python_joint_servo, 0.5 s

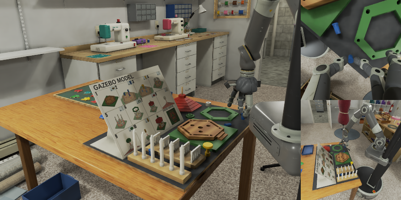R joints -8 35 -4 114 -4 36 -12, 549 39 60, 0 1 -100, 100 5 0, 14, tips 0 -20 176, 30 106 170, 0 17 179, -30 106 170. Torso joints 696. Base. Camera -574 468 527, 94 1 -33, -1 -100 -4
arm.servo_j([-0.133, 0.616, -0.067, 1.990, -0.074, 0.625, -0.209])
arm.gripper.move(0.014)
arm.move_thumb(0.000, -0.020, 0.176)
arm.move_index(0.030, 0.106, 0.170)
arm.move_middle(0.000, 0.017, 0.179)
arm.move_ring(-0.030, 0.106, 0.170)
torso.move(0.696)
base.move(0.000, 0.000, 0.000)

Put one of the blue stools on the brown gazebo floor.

arm.servo_j([-0.334, 0.514, -0.082, 2.088, -0.079, 0.619, -0.008])
arm.gripper.move(0.000)
arm.move_thumb(0.000, -0.015, 0.174)
arm.move_index(0.030, 0.106, 0.171)
arm.move_middle(0.000, 0.010, 0.175)
arm.move_ring(-0.030, 0.106, 0.171)
